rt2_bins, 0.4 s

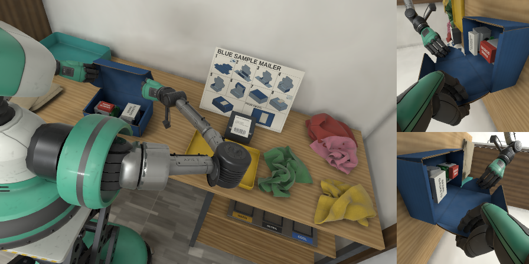R 557 -172 162, 84 5 -55, -6 100 0, 9, tips 16 38 121, 21 60 123, 4 64 124, -13 71 122, -27 67 109. L 570 114 163, 83 -14 -54, 16 99 -1, 9, tips 16 -38 122, 21 -59 123, 4 -64 124, -12 -70 121, -28 -65 109. Base. Camera -229 -397 854, 67 1 -75, 17 -98 14

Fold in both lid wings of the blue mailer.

0 110 152 123 129 115 136 199 126 115 132 128 133 130 128 130 129 128 124 128 128 128 128 108 106 122 126 115 120 202 127 140 132 128 123 130 128 125 130 128 131 128 128 127 127 128 128 128
